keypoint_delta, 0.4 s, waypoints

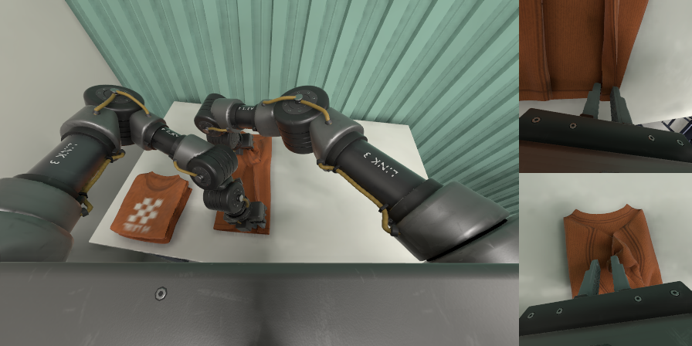R -56 580 486, 24 84 49, 97 -23 -9, 20. L -3 593 180, 37 93 -4, 92 -38 -8, 18. Base. Head 0 58. Camera 621, 0 85 53, 100 0 0

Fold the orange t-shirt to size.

R498484503486504494487509493 L504493500440526505435506506 B500500500
